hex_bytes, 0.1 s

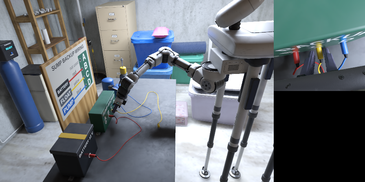R -194 718 997, -46 88 9, 18 -1 98, 24. Base. Camera 776, -3 51 86, 100 7 0

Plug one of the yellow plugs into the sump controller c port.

8037FD7ED800800800C90800800800
